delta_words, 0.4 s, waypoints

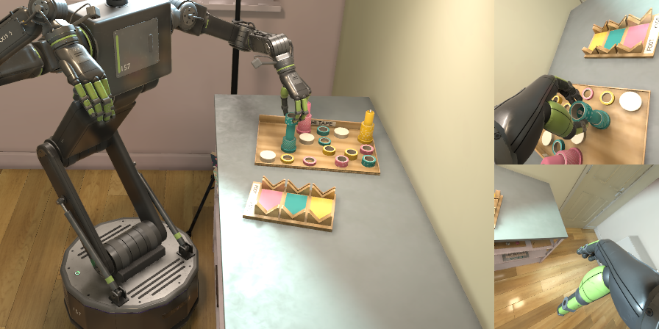R -308 668 1199, 0 100 0, 75 0 -66, 96, tips 15 -12 123, 21 106 124, 4 106 125, -13 107 122, -28 104 102. L 192 946 1692, 1 100 0, -62 1 78, 34, tips 15 -22 124, 24 -70 125, 7 -72 125, -10 -43 56, -22 -42 51. Base. Camera 1081, 3 56 83, 100 -5 0

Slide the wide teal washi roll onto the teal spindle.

R right 0 L right 1 down 50 tipaway 0 close 15t500492498i500503499m500505499r500500500l500500500
